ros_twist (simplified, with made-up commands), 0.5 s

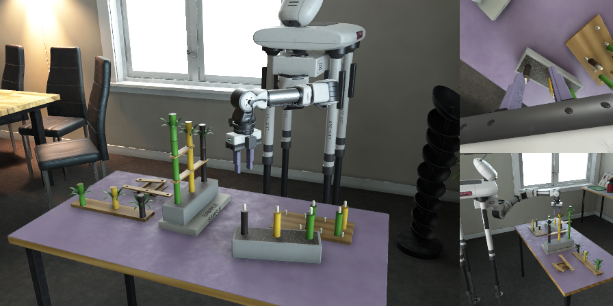R 837 38 265, 1 0 -100, -90 43 -1, 40. Base. Camera 1925 545 761, -83 -43 -35, -45 89 -1

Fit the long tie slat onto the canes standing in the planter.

twist: {linear: {x: -0.156, y: -0.079, z: 0.152}, angular: {x: 0.00, y: 0.00, z: 0.20}}
gripper: {position: 0.040}
cmd_vel: {linear: {x: 0.000, y: 0.000}, angular: {z: 0.000}}
